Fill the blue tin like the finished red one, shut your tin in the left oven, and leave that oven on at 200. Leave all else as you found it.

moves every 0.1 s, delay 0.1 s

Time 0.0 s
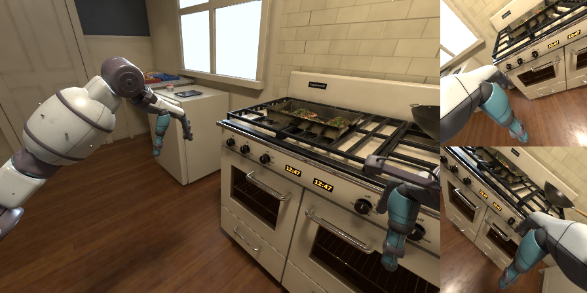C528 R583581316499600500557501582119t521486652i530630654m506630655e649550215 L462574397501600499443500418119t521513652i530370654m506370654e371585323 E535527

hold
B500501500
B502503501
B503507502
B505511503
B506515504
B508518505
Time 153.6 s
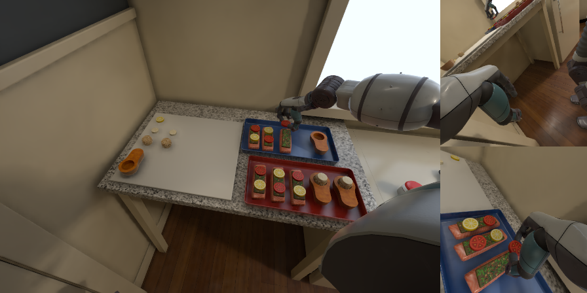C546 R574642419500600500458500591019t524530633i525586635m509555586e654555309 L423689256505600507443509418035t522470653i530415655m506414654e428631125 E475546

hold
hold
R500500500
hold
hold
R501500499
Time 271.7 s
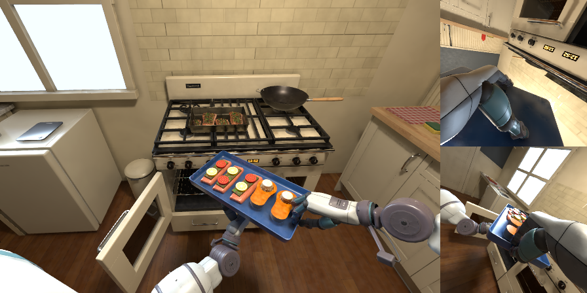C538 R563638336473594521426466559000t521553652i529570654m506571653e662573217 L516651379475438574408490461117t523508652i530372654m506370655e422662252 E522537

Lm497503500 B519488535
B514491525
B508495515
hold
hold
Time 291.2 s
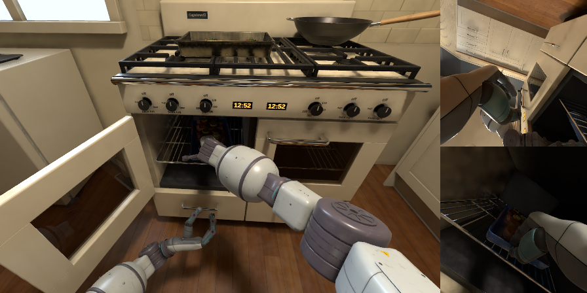C538 R485651429498594533494467594000t521552652i530569654m505571654e556587295 L486671362540438568411492545035t521470653i530414654m506414654e401648243 E522537

Ri499500500m500501500
R500497497t500499500i500500499
R500492498t500499500i500500499m501500499
R500484499t500497500i500501499m500502499
R501477499t500492500i500505499m500505499e510489504
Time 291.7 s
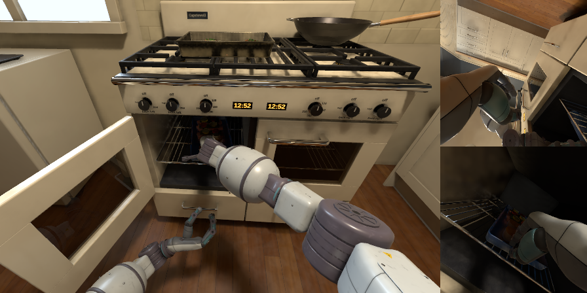C538 R484650429498594533494467594002t521551652i529573654m505574654e557587295 L486671363540438568411492545035t521470653i530414654m506414654e401648244 E522537

R502476498t500491501i501505500m500505501e511488504
R501481490t501492501m501502501e517493500
R499488478
R499492464t500497501i500500501
R499493452m500499500e537511485
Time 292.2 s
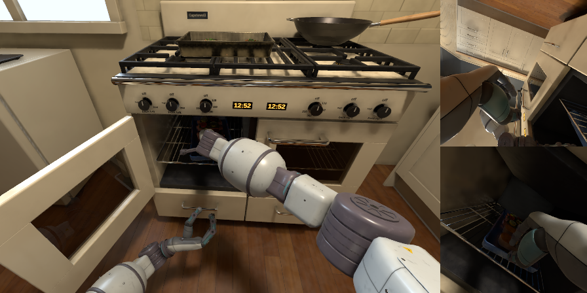C537 R485640424498594533494467594016t521541653i530577654m506578654e565584296 L486671363540438568411492545035t521470653i530414654m506414654e401648244 E522537

R501495444t500499500e540512483
R503495442e539511481
R509496443e540511479
R517496444e541509477
R527498447499501500500e544508474
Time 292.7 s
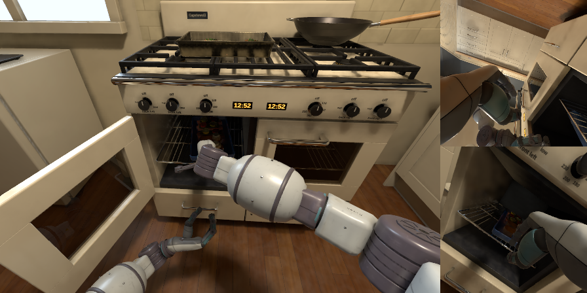C538 R486637398498594534494466594018t521539653i530577655m506577654e584590287 L486671363540438568411492545035t521470653i530414654m506414654e401648244 E522537

R535498450499502500500e546505471
R544499453499503500500e548504468
R551499456499503500500e550501464
R554500457499504500500e550499461
R555499457e549496458
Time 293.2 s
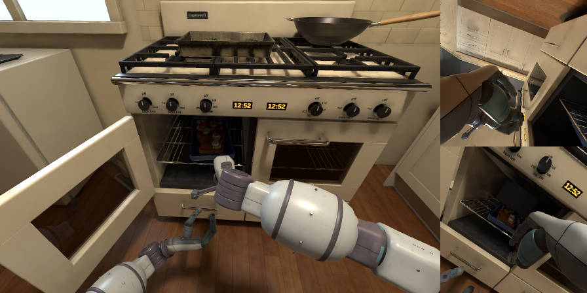C537 R504635374499594534497466594018t521539653i530577655m506577654e607593272 L486671362540438568411492545035t521470653i530414654m506414654e401648244 E522537

R555500457499503500500e547495455
R556500458499503499500e546493452
R555500457499503499500e544491450
R555500457499503500500e542489447
R555500457499503500500e540486444
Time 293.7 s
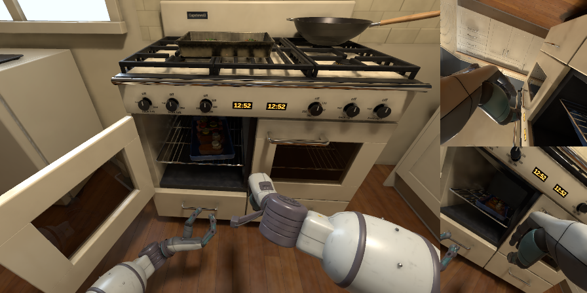C537 R532635353501594534501466594018t521539653i530577655m506577654e631591249 L486671363540438568411492545035t521470653i530414654m506414654e401648244 E522537

R555500457499503500500e537483441
R555499457499503500500e534480439
R555499457499503500500e531477437
R553500459499503500500e526476438
R549500462499503500500e522475441
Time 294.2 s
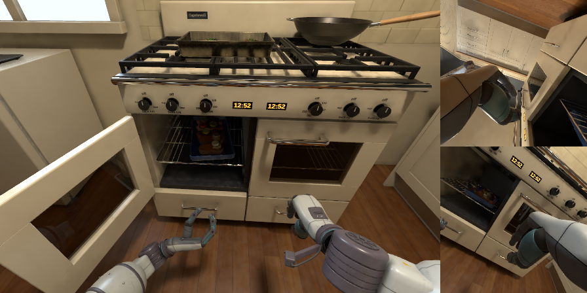C537 R559634331502594534506466594018t521539653i530577655m506577654e650582219 L486671363540438568411492545035t521470653i530414654m506414654e401647244 E522537

R539499469e516477451
R529499477500502500500e510482464
R516500488
hold
R501500500 L500500500
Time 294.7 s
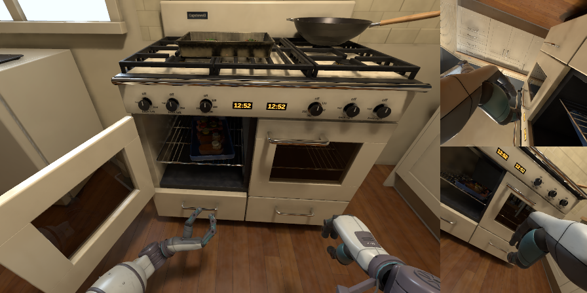C537 R577634318503594533510466594018t521539653i530577655m506577654e657573197 L486671363540438568411492545035t521470653i530414654m506414654e401648244 E522537

hold
hold
hold
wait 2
R501500500
hold
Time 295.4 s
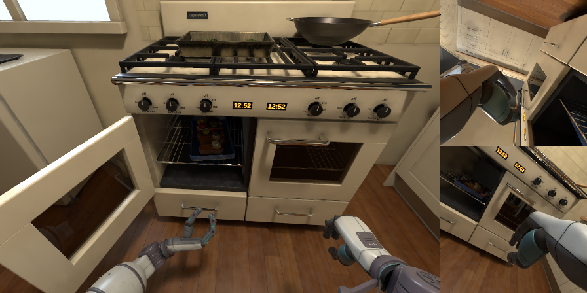C537 R577634317503594533510467594018t521539653i530577655m506577654e657572196 L486671363540438568411492545035t521470653i530414654m506414654e401648244 E522537

hold
hold
R500499500 L500499500
R500495500e496507494 L500494500e501495500
R500488500500500499500e492509488 L500488501e503489499
R500482499e490505486 L500481501e505483499
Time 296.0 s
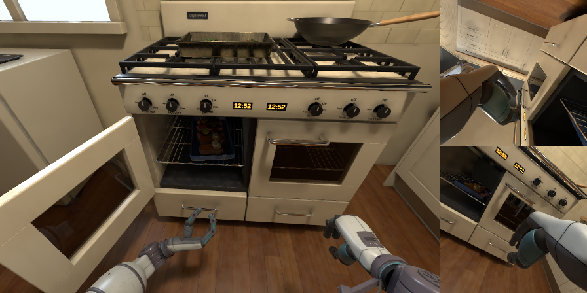C538 R577634318503594533510467594018t521539653i530577655m506577654e657574196 L486671363540438568411492545035t521470653i530414654m506414654e401648244 E522537

R500477499e490499487 L500477500e505479499
R500473500e490496487 L500473500e503476498
R500470500e490494488 L500470501e502475498
R500474500e491491490 L500473501e503476499
R500475500e491489492 L500475500e503476500
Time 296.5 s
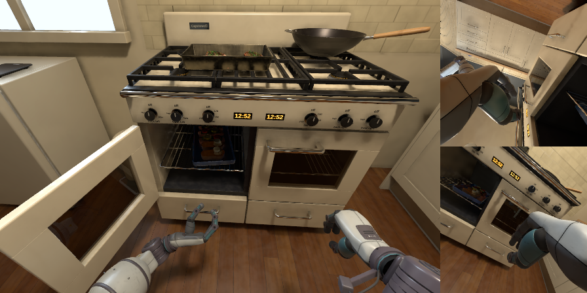C537 R579633321504594533510467594018t521539653i530577655m506577654e654585193 L488670367540438568411492545035t521470653i530414654m506414654e404649246 E522537

R500477500e492488492 L500478500e503476500
R500477500e492488493 L500477500e503476500
R500478500e492488493 L500477500e503477500
R500477501e492488494 L500477500e502477500
R500477500e492488494 L500477500e502477500
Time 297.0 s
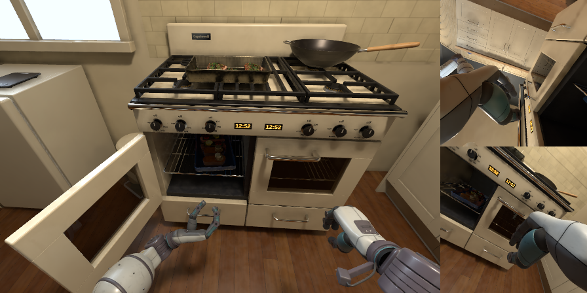C537 R580635325504594533510467594018t521539653i530577655m506577654e651594193 L489672371540438568411492545035t521470653i530414654m506414654e407652250 E522537

R500478500e492488494 L500478500e502477500
R500478500e492488494 L501478500e503478500
R500477500e492489495 L501477500e502478500
R500478500e492489495 L500478500e502478500
R500478500e492490495 L499478500e501478500
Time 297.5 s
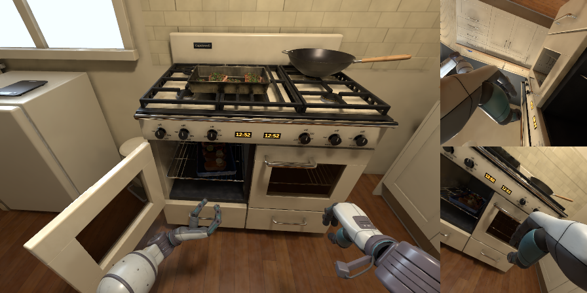C537 R582635329504594533510467594018t521539653i530577655m506577654e648600194 L491672374540438568411492545035t521470653i530414654m506414654e409653253 E522537

R500478500e491491495 L500479499e501479499
R499479500e490493495 L500479499e501479499
R499481499e488495494 L500480499e502479499
R500484500e487497493 L499484500e504479501
R500490500e486503493 L499490499e503485501
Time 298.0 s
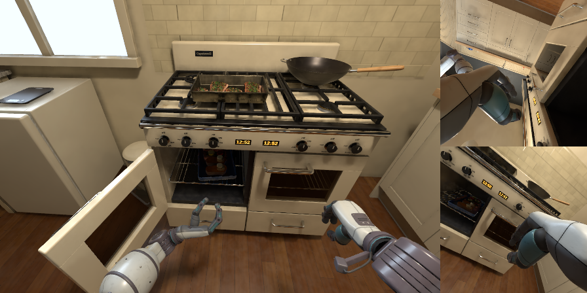C537 R583636331504594533510466594018t521539653i530577655m506577654e645607194 L492674376540438568411492545035t521470653i530414654m506414654e411653255 E522537

Re488509495 Le502493500
R499501499
R500500500500500500500
hold
hold
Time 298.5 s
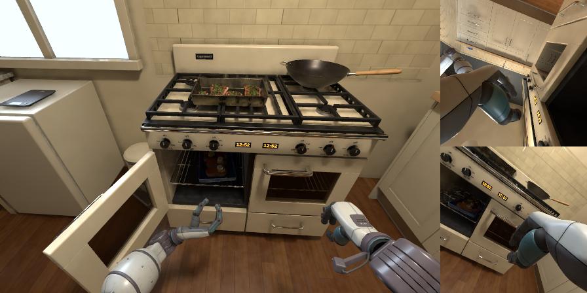C537 R583638332504594533510467594018t521539653i530577655m506577654e641612192 L492675377540438568411492545035t521470653i530414654m506414654e412653256 E522537

R500499500
L497496501498497500500
L489490504493492499500
L479483506488486499500
L471477509484481499500
L468473510482477499500
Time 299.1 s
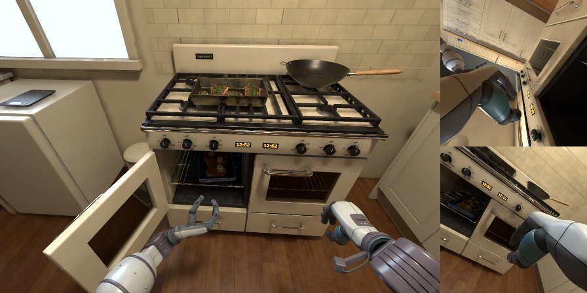C538 R583638332504594533510467594018t521539653i530577655m506577654e641612192 L486671379530446579406497534035t521470653i530414654m506414654e409653248 E522537

L466471512481476498500
L466471512481475498500
L467472512481475498500
L470473510481475498500
L473473509481475498500
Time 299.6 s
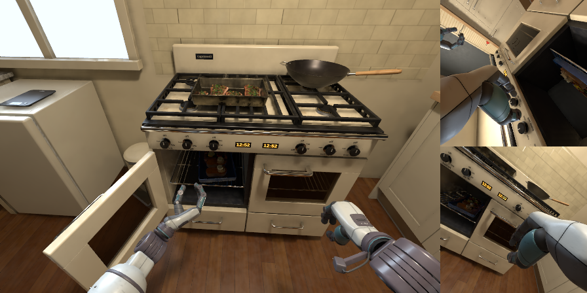C537 R583638332504594533510467594018t521539653i530577655m506577654e641612192 L468659386493475597400503493035t521470653i530414654m506415654e406654228 E522537

L475474507480477497500
L476474504478482496500
L477474501476489495500e460486523
L480474497475496493500e439474534
L484477495475501492500e432465539
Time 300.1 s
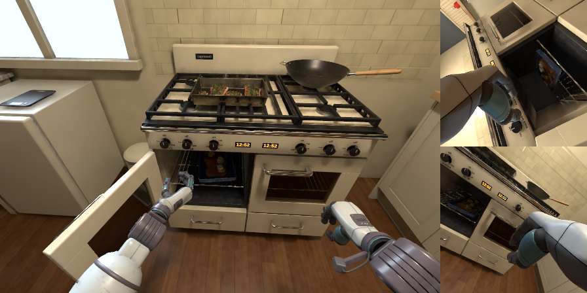C537 R583638332504594533510467594018t521539653i530577655m506577654e641612192 L455648388465512593407500464035t521470653i530414654m506415654e401652228 E522537

L488479493477503492500
L490482492479503493500
L491483490479502493500
L488482488478502492500
L483481485475503491500
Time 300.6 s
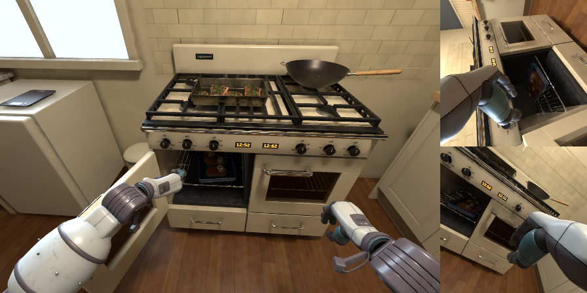C537 R583638332504594533510467594018t521539653i530577655m506577654e641612192 L450640383472550582405499468035t521470653i530414654m506415654e373635245 E522537

L476480482472504490500e449443526
L469480480473505488500e451440514
L464481478474506486500e457446499
L458483476476507484500e466457485
L453483475478507483500e478474477
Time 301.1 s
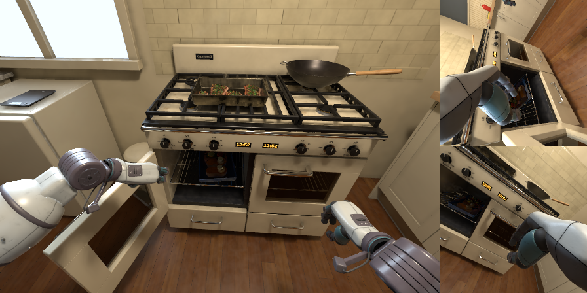C538 R583638332503594533510467594018t521539653i530577655m506577654e641612192 L438633373488581557403503475035t521470653i530414654m506415654e350608252 E522537

L448484474479506483500e488489473
L444484473478506483500e495497476
L443487474477506482500
L444490478477507482500
L442495482482509487500
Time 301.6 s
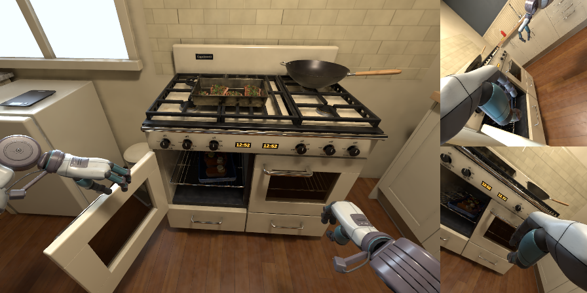C537 R583638332503594533510466594018t521539653i530577655m506577654e641612192 L413625356524595520405527483035t521470653i530414654m506415654e344603241 E522537

L438498486489512494500
L435505492495516498500
L436512499498519500500
L447524504499515501500
L462534504499508502500e496489515
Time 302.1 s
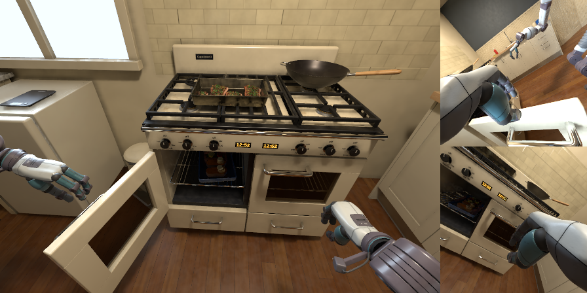C537 R583638332504594533510467594018t521539653i530577655m506577654e641612192 L383626350535594500406535503035t521470653i530414654m506415654e342598245 E522537

L478537502
L488533501
L495522501
hold
hold
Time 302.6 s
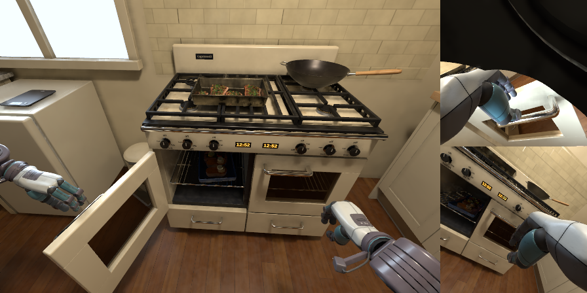C537 R583638332504594533510467594018t521539653i530577655m506577654e641612192 L375641350534594497406534507035t521470653i530414654m506415654e342597249 E522537

L500500500500500500500
hold
hold
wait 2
L500500501
hold
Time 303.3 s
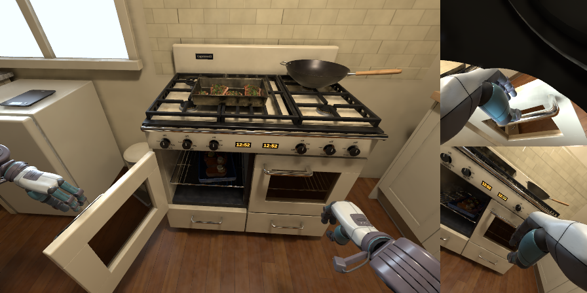C537 R583638332504594533510467594018t521539653i530577655m506577654e641612192 L375641350534594497406534507035t521470653i530414654m506415654e342597249 E522537

hold
hold
L498513500
L497525500
L497533500
L498531501
